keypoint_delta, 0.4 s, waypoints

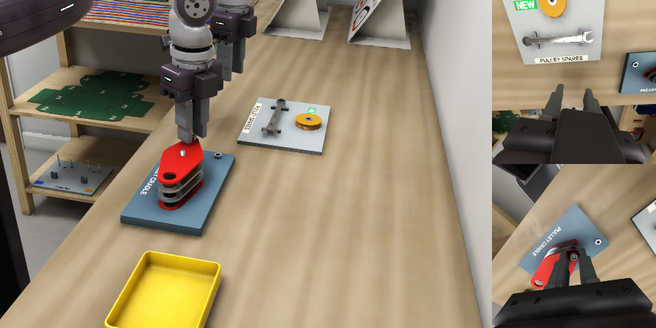R -76 426 805, -1 100 -1, 72 1 70, 22. L -16 392 1012, -1 100 0, -45 0 -89, 40. Base. Camera 517, 2 52 86, 100 -4 0

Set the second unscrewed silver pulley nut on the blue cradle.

R500500500494501506505500493 L500500500 B500500500
